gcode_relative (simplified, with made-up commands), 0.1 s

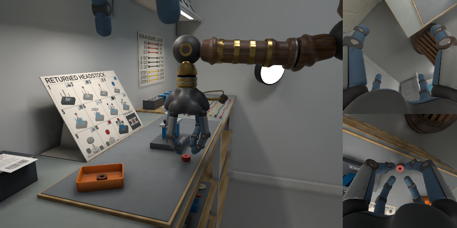R 467 -252 62, -1 0 -100, 55 84 -1, 44, tips 0 -31 179, 31 0 179, 0 32 178, -31 0 179. L 559 205 368, 0 0 -100, 0 -100 0, 195, tips 0 110 179, 110 0 179, 0 -110 179, -110 0 179. Base. Camera 412 435 322, 14 -96 -23, -99 -15 0

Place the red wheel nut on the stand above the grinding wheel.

T1 G91 G1 X0.4 Y0.4 Z-7.1 A0.0 B0.0 C0.0 S36.6
T1 M100 (middle) 0.0 -1.0 0.0
T1 M100 (ring) 2.2 0.0 -0.4
